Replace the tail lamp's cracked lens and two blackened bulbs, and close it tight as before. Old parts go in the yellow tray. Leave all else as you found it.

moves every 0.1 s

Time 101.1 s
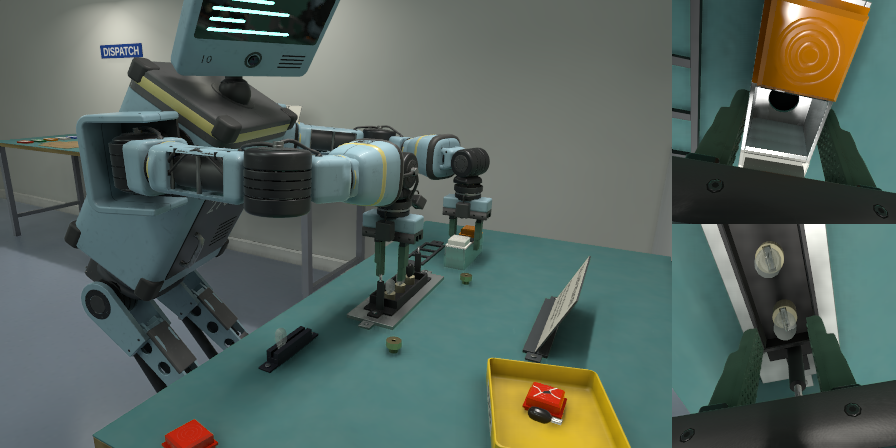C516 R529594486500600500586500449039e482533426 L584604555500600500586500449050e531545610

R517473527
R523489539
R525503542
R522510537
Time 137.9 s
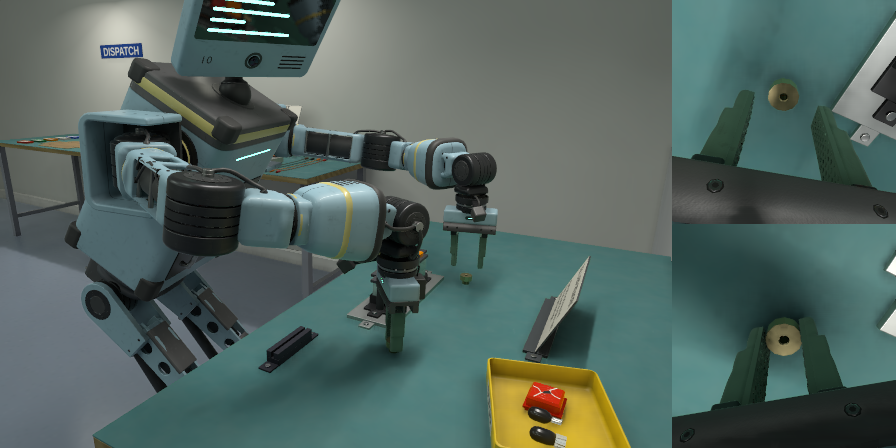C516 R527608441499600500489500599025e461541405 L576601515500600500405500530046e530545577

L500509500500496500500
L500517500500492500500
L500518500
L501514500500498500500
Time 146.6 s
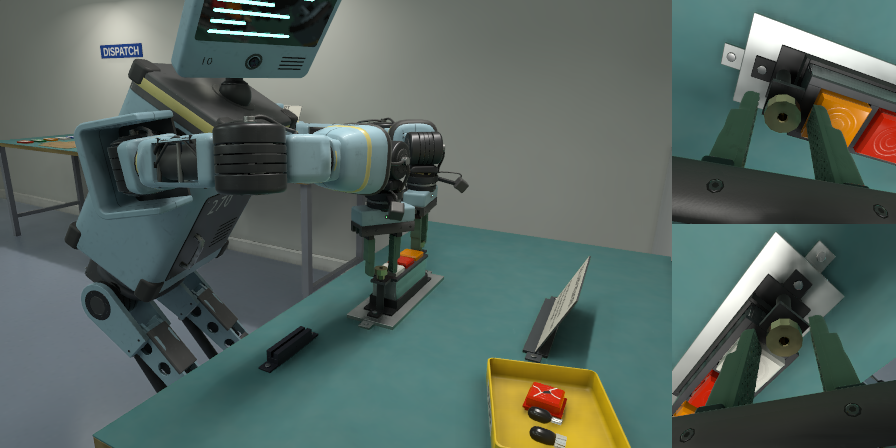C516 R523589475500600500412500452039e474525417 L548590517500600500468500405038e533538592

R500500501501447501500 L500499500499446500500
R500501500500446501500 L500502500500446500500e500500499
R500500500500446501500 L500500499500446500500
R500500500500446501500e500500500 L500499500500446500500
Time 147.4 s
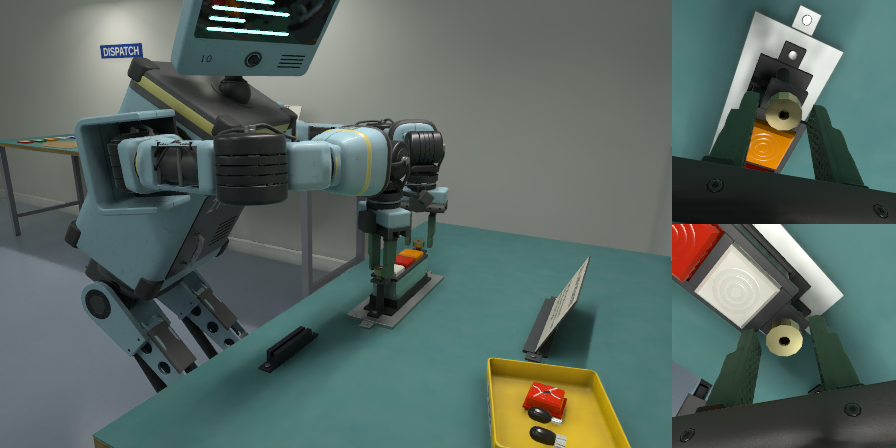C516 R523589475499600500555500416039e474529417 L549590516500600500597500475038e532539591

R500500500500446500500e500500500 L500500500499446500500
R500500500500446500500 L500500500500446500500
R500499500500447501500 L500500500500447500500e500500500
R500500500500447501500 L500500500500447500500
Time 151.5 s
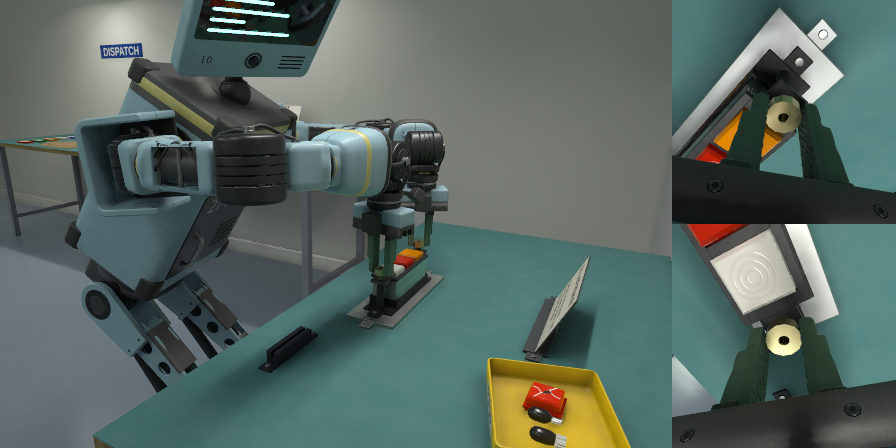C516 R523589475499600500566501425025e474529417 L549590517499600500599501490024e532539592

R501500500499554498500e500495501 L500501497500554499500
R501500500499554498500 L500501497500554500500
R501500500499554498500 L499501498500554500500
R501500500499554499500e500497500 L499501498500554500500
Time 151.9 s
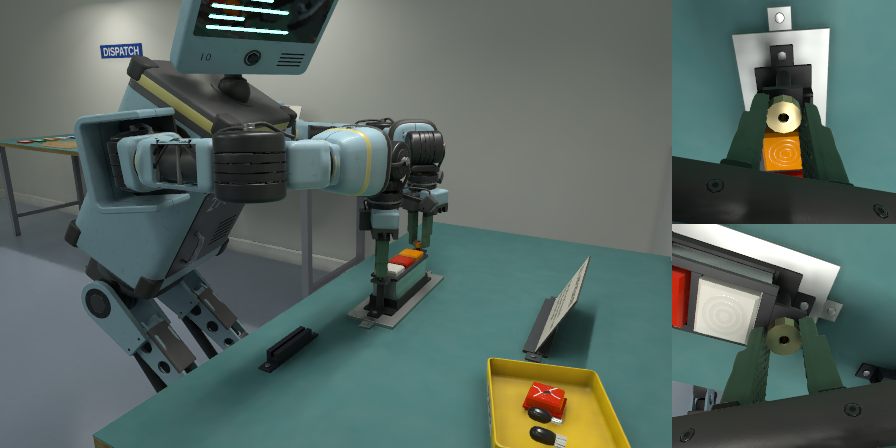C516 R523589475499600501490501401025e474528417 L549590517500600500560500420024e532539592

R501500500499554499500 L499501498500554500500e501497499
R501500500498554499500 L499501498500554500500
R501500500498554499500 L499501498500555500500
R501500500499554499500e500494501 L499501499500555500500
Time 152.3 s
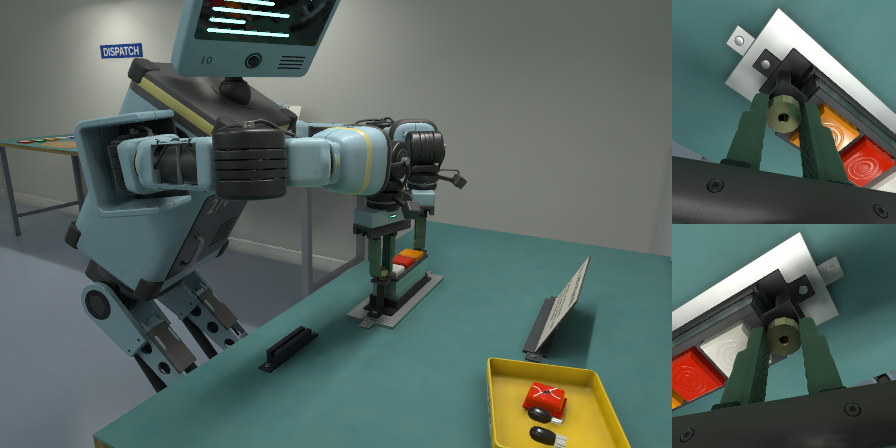C516 R523589475499600501420500440025e474527417 L549590517500600500482500402024e532538592

R501500500499554499500 L499501499501554500500
R501500500499554499500 L499501499501553500500
R501500500499553499500e500497501 L499501499501554500500e500497500
R501500500499541499500 L499501500501542500500
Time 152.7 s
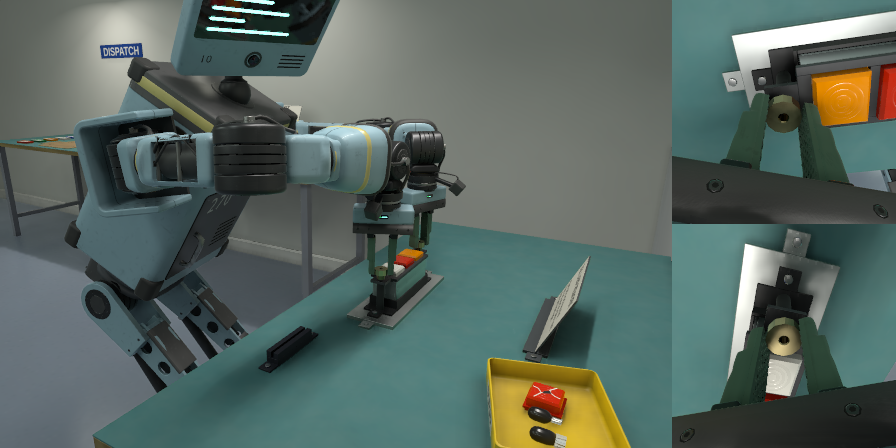C516 R523589475499600501402499517025e474525417 L549590516500600500416500446024e532538592

R501500500499520499500 L499501500500520500500
hold
hold
R501500500499500499514 L499501500500500500514
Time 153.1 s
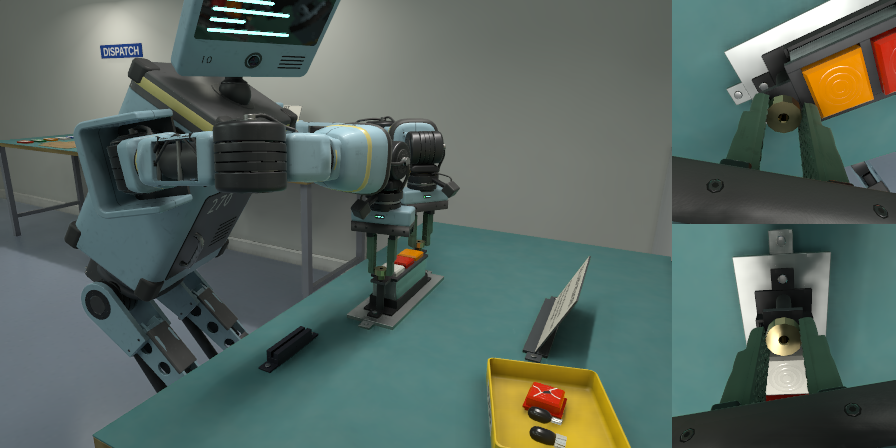C516 R523589475499600500406499535025e474525417 L549590516500600499408499462024e533538592

hold
hold
hold
R500500499500496500500 L501499500500496499500
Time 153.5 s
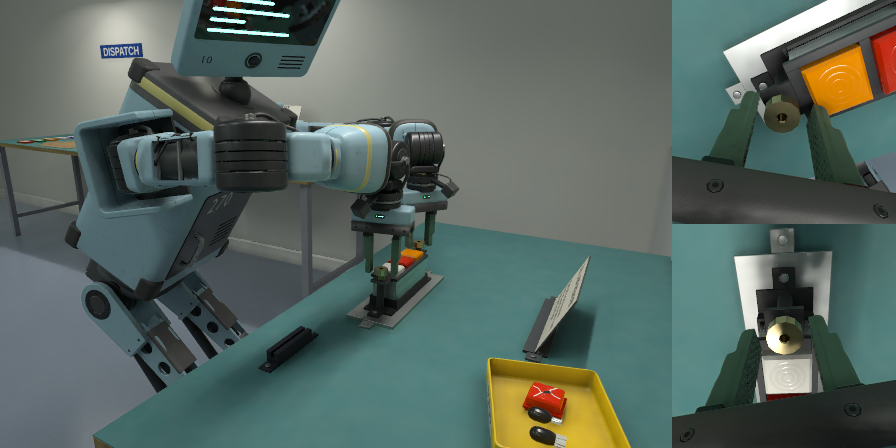C516 R523589475500600500406500535039e474525418 L548590516500600500408499462038e532538592

R500500499500477500500 L501499500500477499500
R500500500500457501500e499503498 L500500500500457500500
R499500500500448501500 L500501500500448501500e500500499
R500500500501446501500 L500500500500446500500
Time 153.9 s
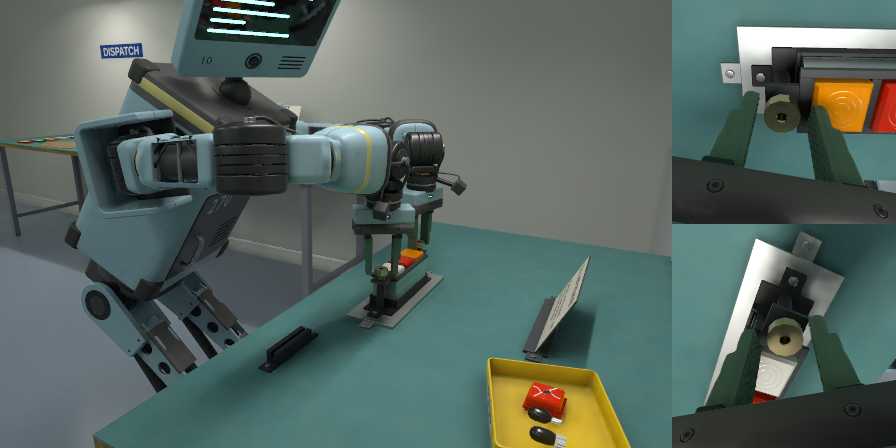C516 R523589475500600500402500481039e474526417 L548590516500600500441500419038e532538592

R500500500501446501500e500501500 L500499500500446500500
R500501500500446501500 L500500500500446500500
R500500500500446501500 L500500500500446500500
R500501500500446501500 L500502500500446500500e501501499
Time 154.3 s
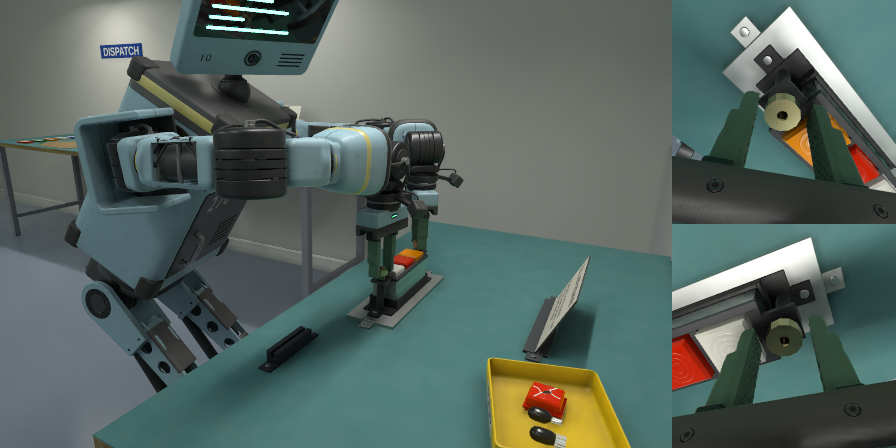C516 R523589475499600500448500415039e474527417 L548590517500600500519500402038e532539591

R500499500500447500500e500500500 L500500500499447500500
R499500500500446501500 L500499500499447500500
R500499500500446501500 L500498500500446500500
R500502500500446501500e500504499 L500502500500446500500
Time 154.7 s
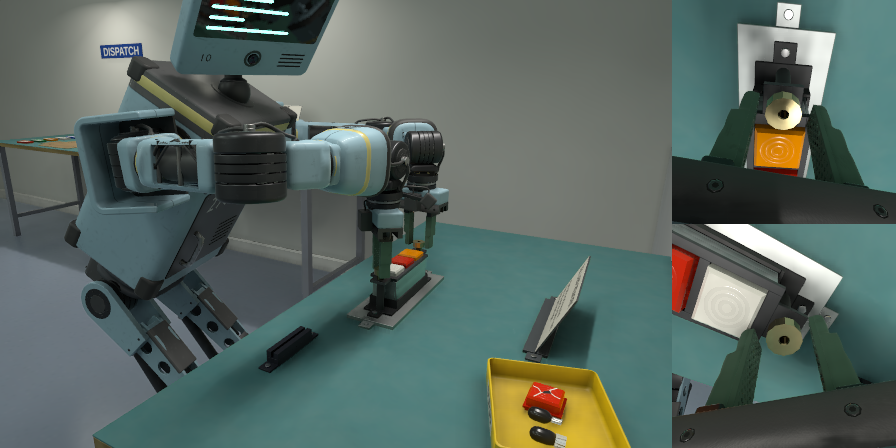C516 R523589475500600500527500404039e474529417 L548590517500600500585500447038e532538592

R501500500501446501500 L500500500500446500500e500503501
R500499500500446501500 L500500500500446500500
R500499500500447500500 L500499500500446500500e500498499
R499502500500447501500 L499502500500446500500
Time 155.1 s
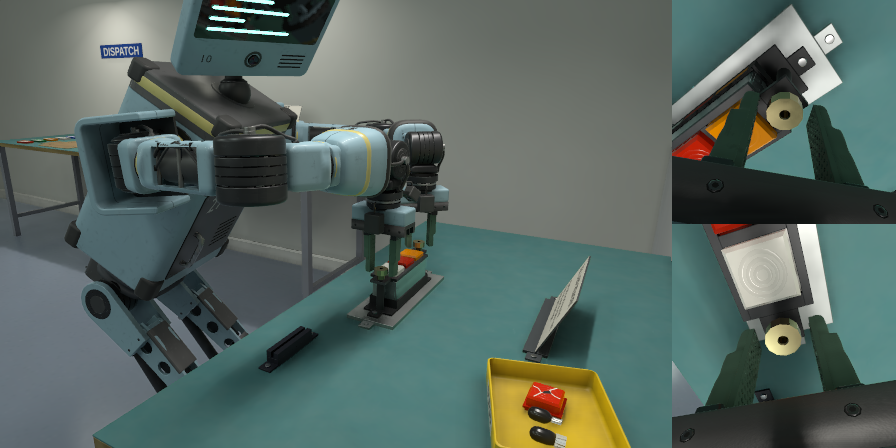C516 R523589475500600500589500454039e474529417 L548590516500600500596500527038e532539591

R500500500500446501500e501501501 L500499500499447500500
R500499500501446501500 L500500500499447500500
R500500500501447501500 L500500500500446500500
R500501500500446500500e500501500 L500500500500446500500e500501500
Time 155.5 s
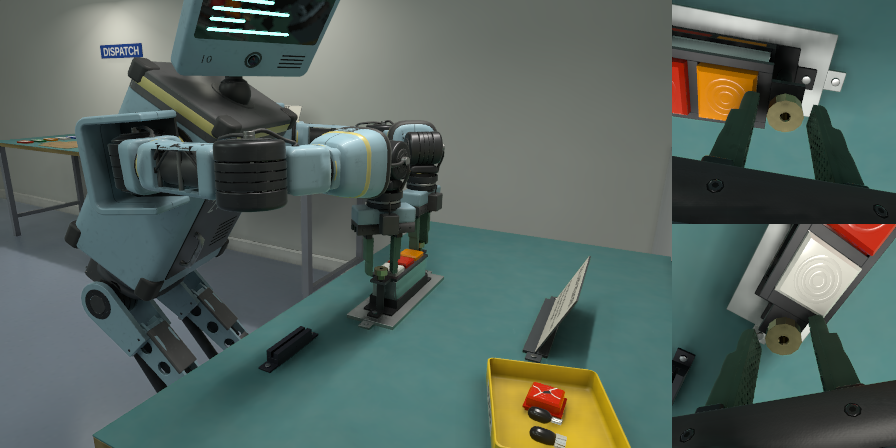C516 R523589475499600500594500533039e474531417 L548590516500600500546500589038e532540591

R500500500500446500500 L501500500499446500500
R500499500500446501500 L500500500499446500500
R500500500500446501500e500500500 L500500500500446500500e500500499
R500501500500446501500 L500500500500446500500
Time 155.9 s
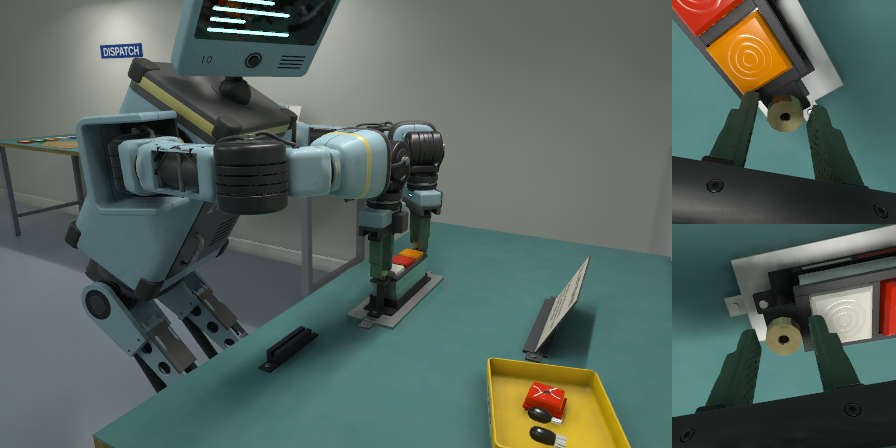C516 R523589475500600500539500592039e474531417 L548590516500600500467500594038e532541591

R500500500501446501500 L500500500500446500500
R500500500501447501500e500501499 L500500500499447500500e500501500
R500500500500446500500 L500500500499446500500
R500500500500450500500 L500500500500450500500
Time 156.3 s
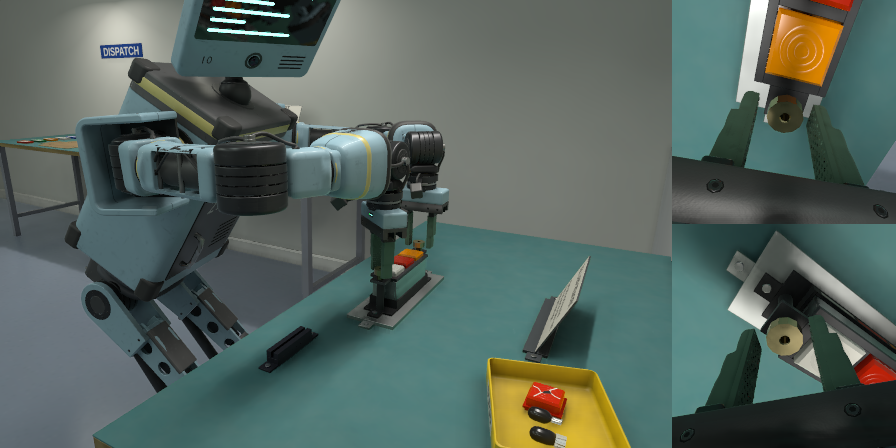C516 R523589475500600500459500591039e474532416 L549590516500600500408500539038e532542591

R500500500500469501500 L500501500500469500500
hold
hold
R500500500500500500482 L500499500500500500482
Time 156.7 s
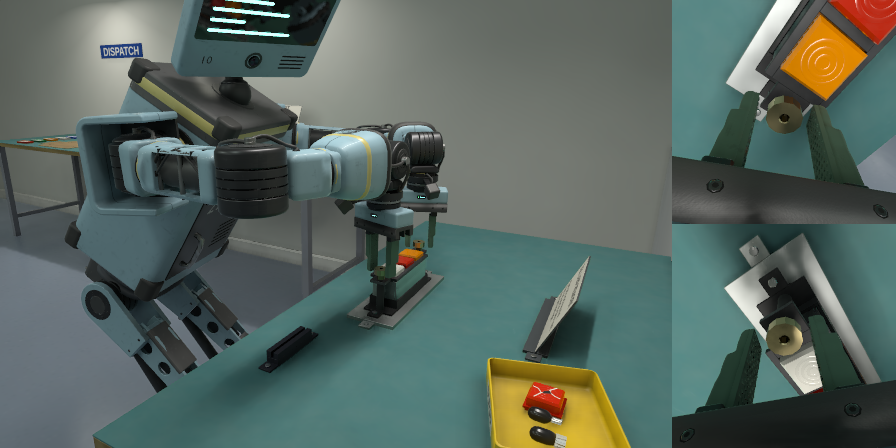C516 R523589475500600500436500577039e474532417 L549590516500600500401500513038e532542591

hold
hold
hold
R500500500500504500500 L500500500500504500500
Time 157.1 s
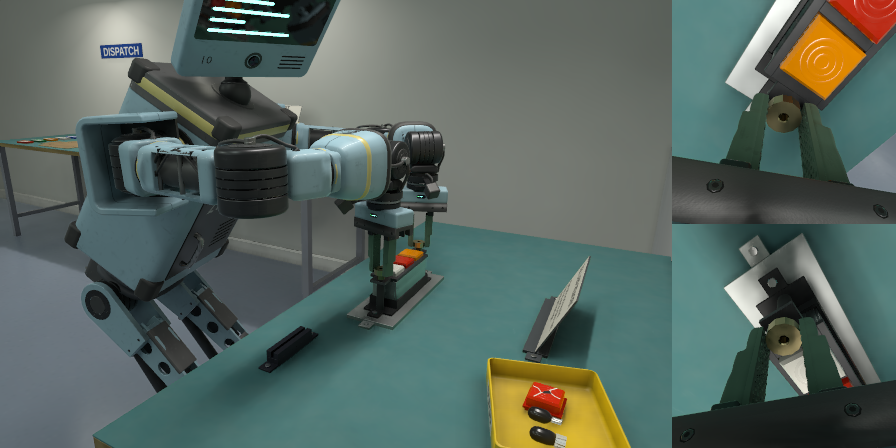C516 R523589475499600500436500577025e474532417 L548590516500600500401500513025e532542591

R500500500500523499494e499496499 L500500500500523500494e500496500
R500500500500543499500 L500500500500543500500
R500500500500552499500 L500500500500552500500
R500500500499554499500e501497500 L501500500500554500500e500498501
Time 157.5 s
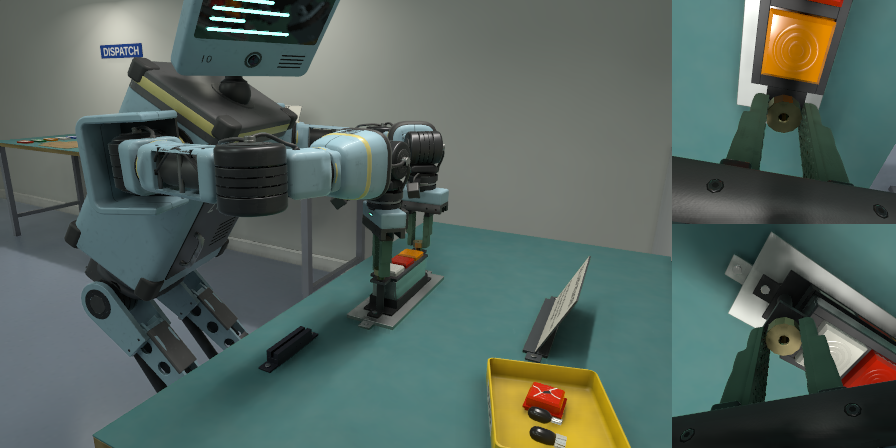C516 R523589475499600500475500597025e474532417 L548590517500600500416500554024e532542592

R500500500499554499500 L501500500501554500500
R500500500499554498500 L501500499501554500500
R500500500499554499500e500497500 L501500499500554500500e500496499
R500500500499554499500 L501500499500554499500
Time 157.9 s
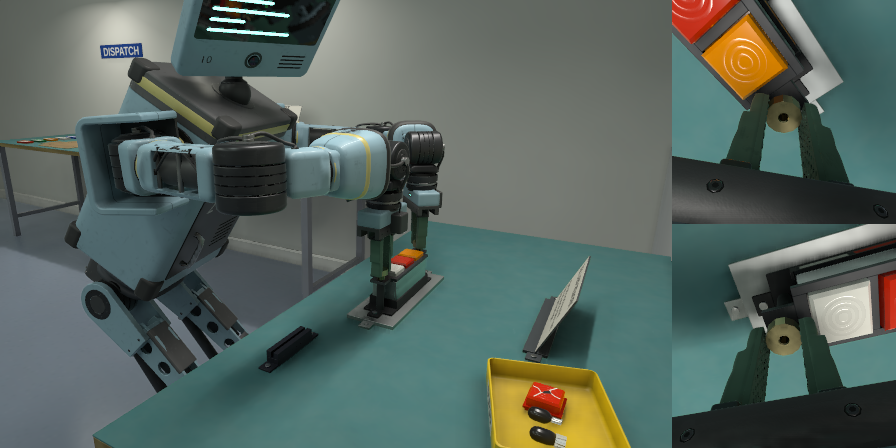C516 R523589475500600501563500578025e474531416 L548590517500600500493500600024e532540592

R500500500499553499500e500496500 L501500499501553499500
R500500500499553500500 L501500499501553499500e500498499
R500500500499554500500 L501500498500554499500
R501500500499554499500 L501500498500554500500
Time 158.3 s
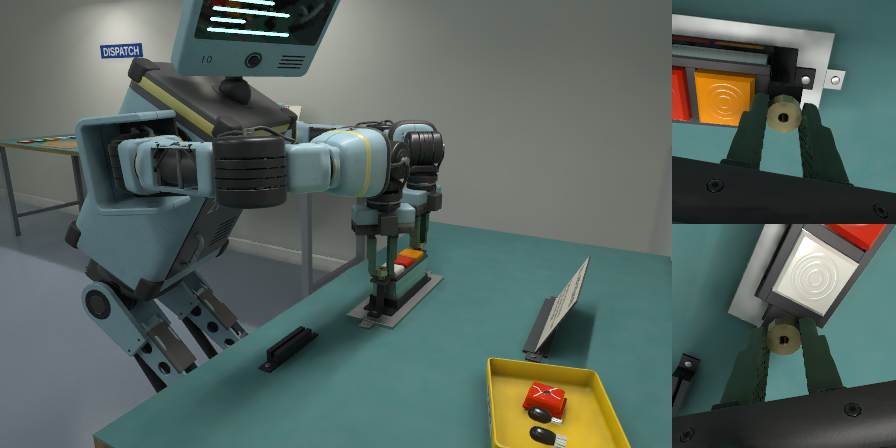C516 R523589475500600500600500507025e474529416 L548590517500600500568501573024e532540592

R501500500499554499500 L501500498500554499500e500497499
R501500500499554499500 L501500498500554499500
R501500500499554499500e500497500 L500500498500554499500
R501500500499553499500 L500500498500554499500e501497497
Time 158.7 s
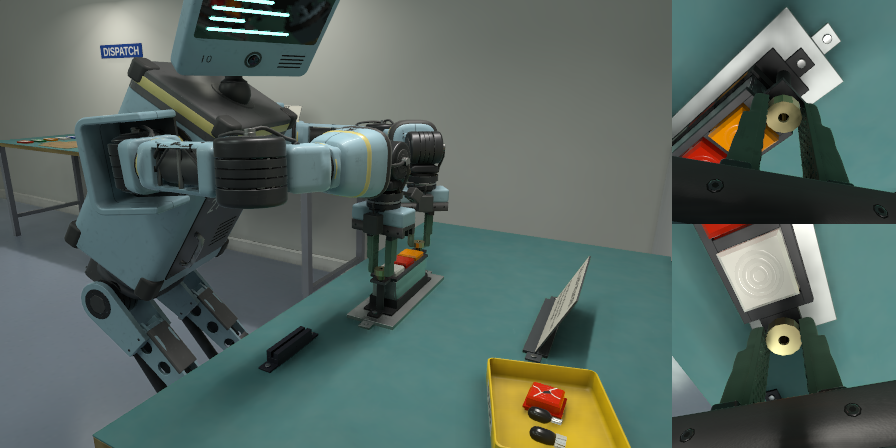C516 R523589475499600500573501432025e474529417 L548590517499600500600501500024e532540592

R501500500499553498500 L500500498500554499500
R501500500499554498500e500495501 L500500498500554499500
R501500500499554498500 L500500498500554499500
R501500500499554498500 L499500498500554499500
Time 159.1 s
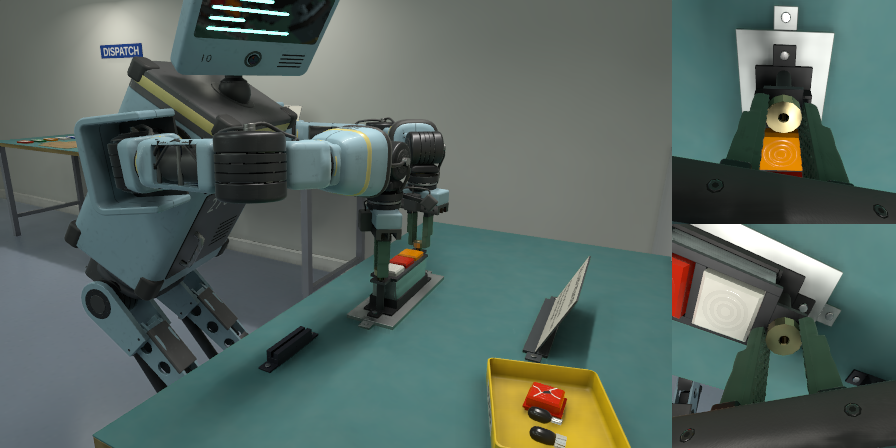C516 R523589475499600501500501400025e474528417 L549590517500600500568500427024e532538592

R501500500499554499500e500498500 L499500498500554500500
R501500500499554499500 L499500498500554500500e500499500
R501500500498554499500 L499501498500554500500
R501500500498554499500 L499501499500554500500e500498500
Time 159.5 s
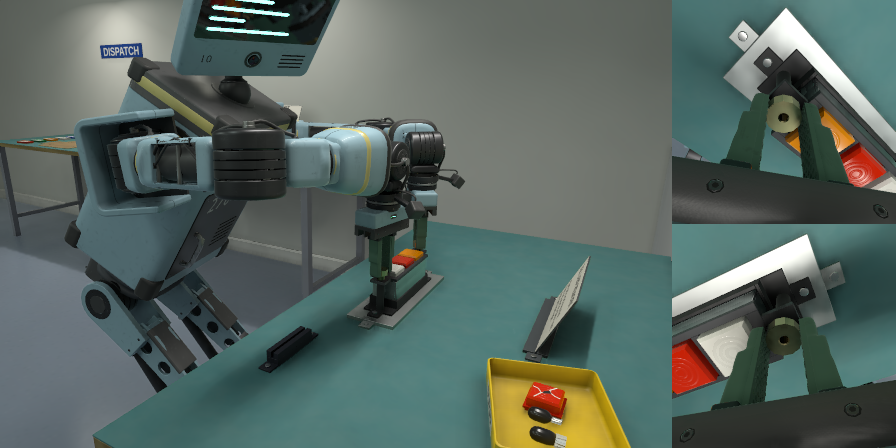C516 R523589475500600501427500432025e474527417 L549590517500600500493500400024e532538592

R501500500499554499500e501494502 L499501499500555500500
R501500500499555499500 L499501499501556500500
R500500500500556499500 L499501499500556500500
R501500500500553499504 L499501499500552500504
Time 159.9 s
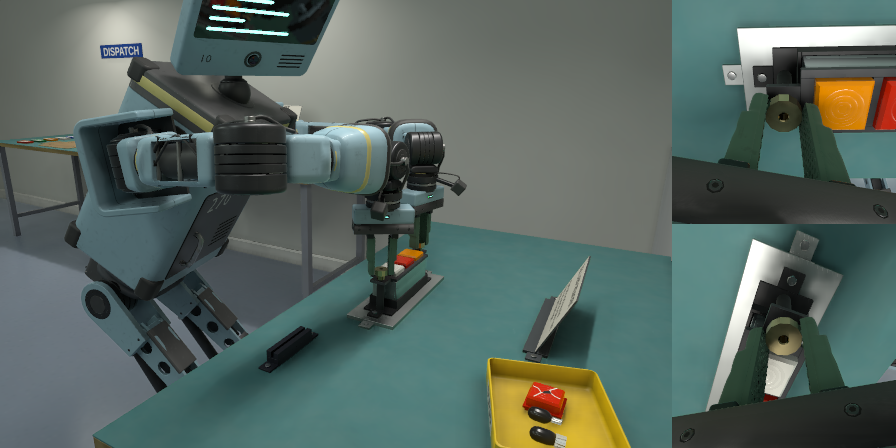C516 R523590475500600500400500505026e474526417 L549590517500600500423500436026e532538592

R501500499500534500500e501497501 L500500499500533500500e500497501
L500500499500513500500
hold
hold
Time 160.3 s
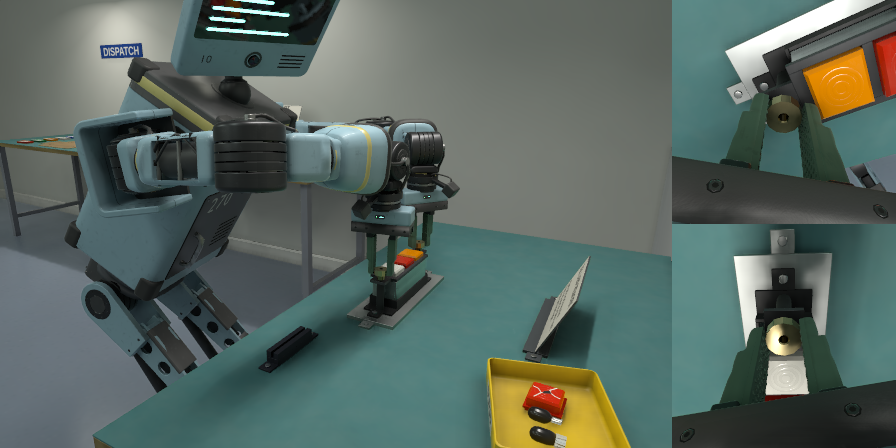C516 R523590475499600500405499533025e474525417 L549590516500600500408500460025e532537592

R501500500500502499504
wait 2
R501500500500509500500 L500500500500508500500
R501500499500514499500 L500500500500514500500
R501500499500511499500 L500500500500511500500
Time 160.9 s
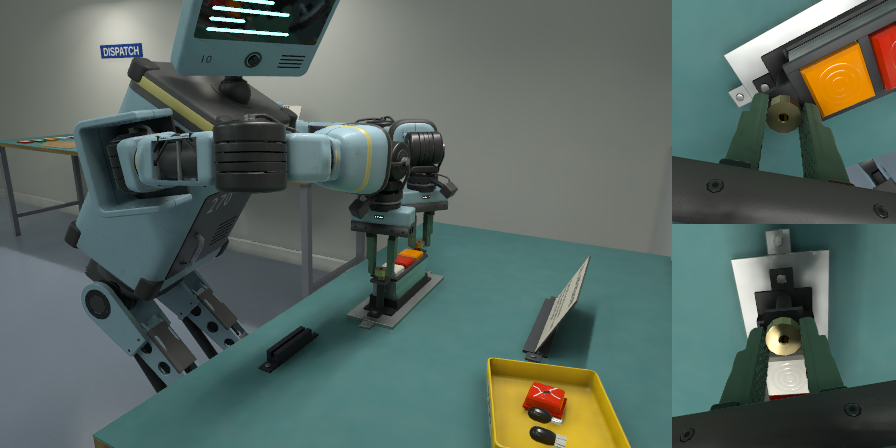C516 R523590475500600500409500541026e474525417 L549590516500600500405500469025e532537592

hold
R501500500
hold
R501500500500502500517 L500500500500501500517
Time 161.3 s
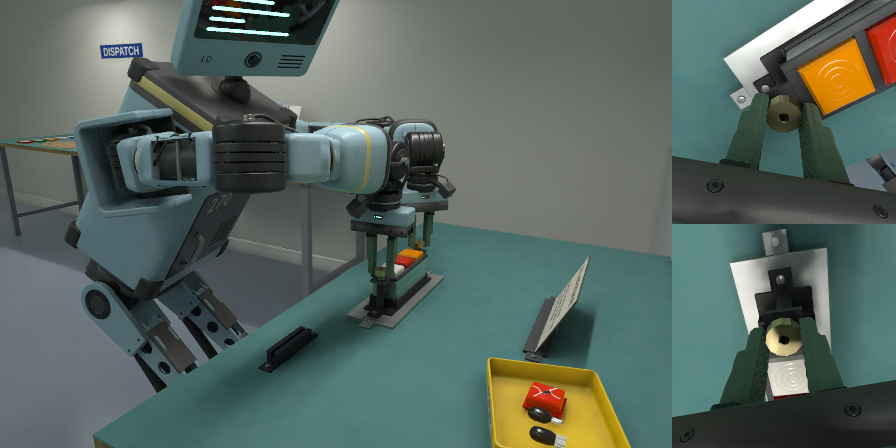C516 R523590475500600500410500544025e474525417 L549590516500600500404500472025e532538592

hold
hold
hold
R499499500 L500499500
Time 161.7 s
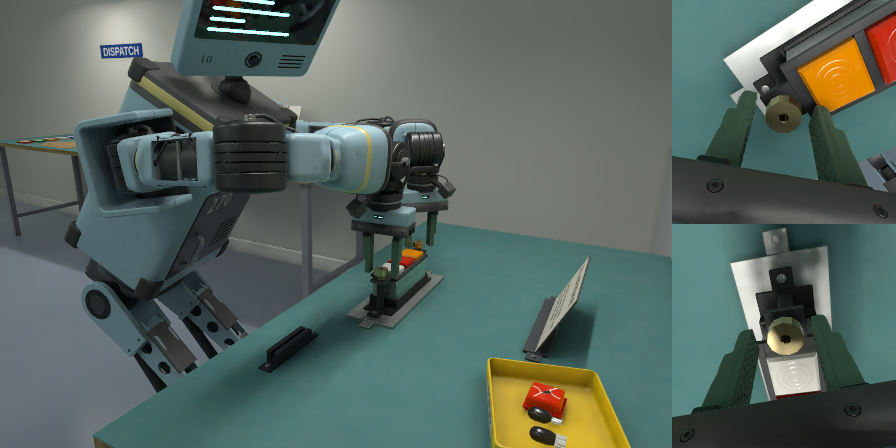C516 R523589475500600500411500545042e474525417 L549590516500600500404500473042e532538592

R499490500 L500491500
R499478498500498500500 L501481502500499500500
R495466493500489500500 L503472507500492500500
R491458486500478500500e485480491 L507467513500483500500
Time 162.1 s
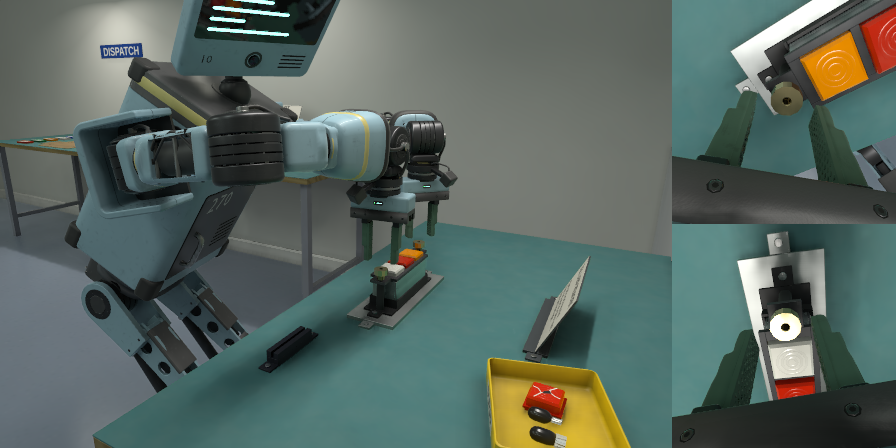C516 R522581474500600500408500539042e472521416 L549582518500600500405500468042e532534593

R487456479500465501500 L512467520500471500500e500481513
R483457473500456501500 L516471526500461500500e499483518
R482459471500453501500 L518472529500457500500e498485520
R483462473500455501500e487494493 L517475529500459500500e497486519
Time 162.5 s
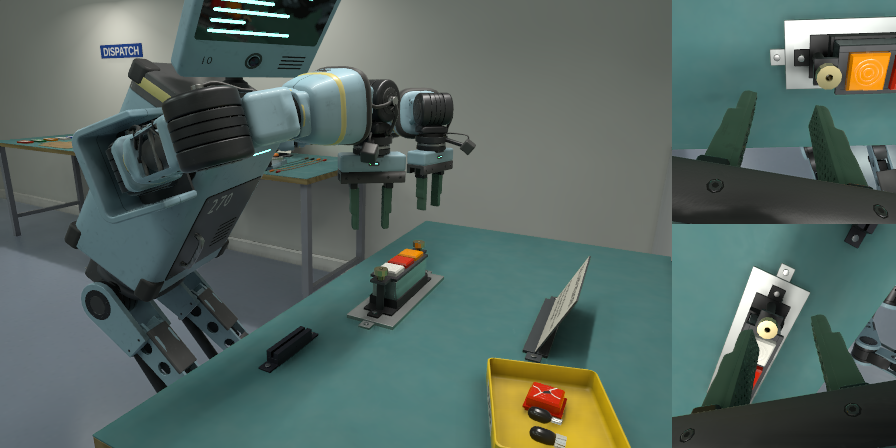C516 R516561463501600500402501479042e461515409 L556569528500600500435500424042e532527601

R487472479500465501500e485497491 L513482523500468500500
R492481485500476501500e487495493 L510487516500478500500
R496490492500488501500 L505493507500488500500
R499497498500496500500
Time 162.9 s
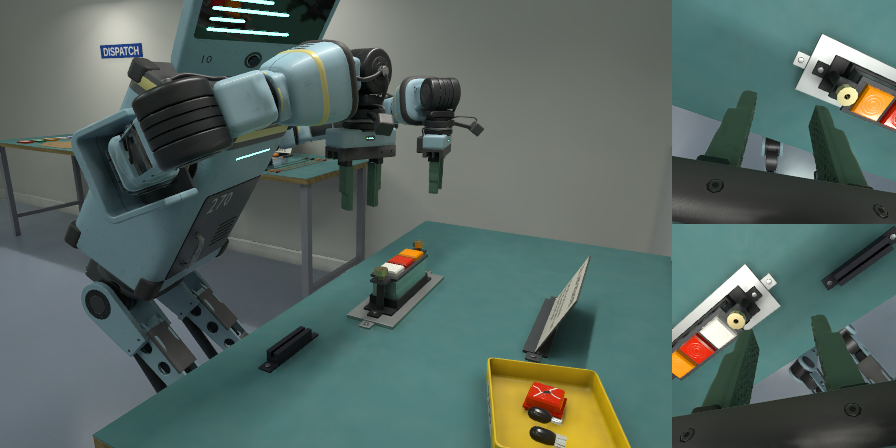C516 R512552456500600500418500443042e456513406 L560562536500600499467500406042e531523606

hold
hold
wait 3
R500501501
hold
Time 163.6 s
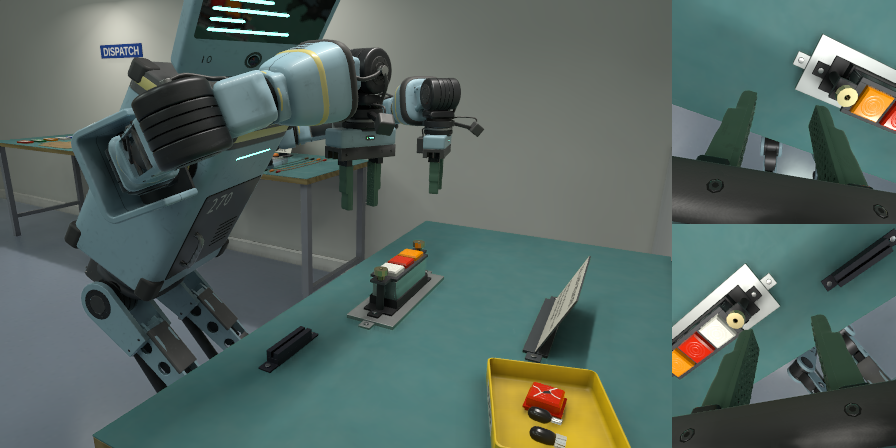C516 R512552456500600500418500443042e456513406 L560563536500600500467500406042e531523605

hold
hold
hold
hold
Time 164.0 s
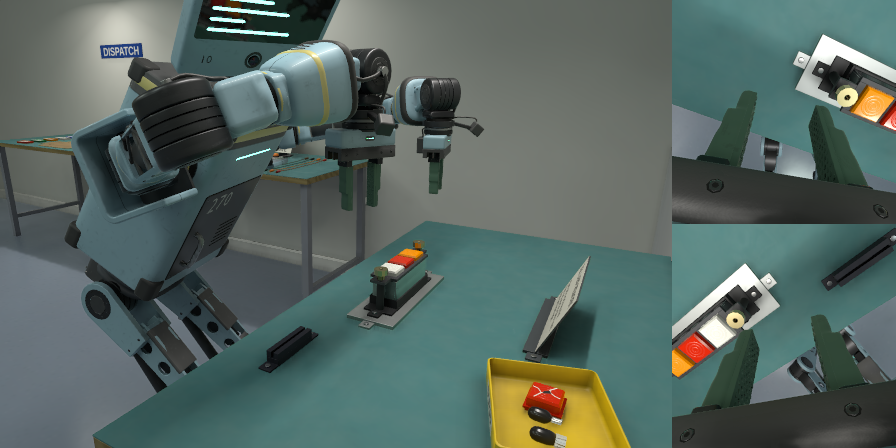C516 R512552456500600500418500443042e456513406 L560563536500600500467500406042e531523605

hold
hold
hold
hold
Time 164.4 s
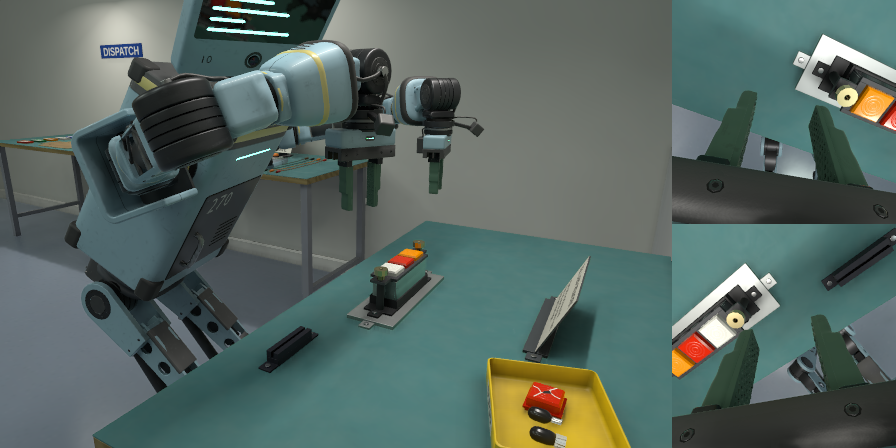C516 R512552456500600500418500443042e456513406 L560563536500600500467500406042e531523605

done
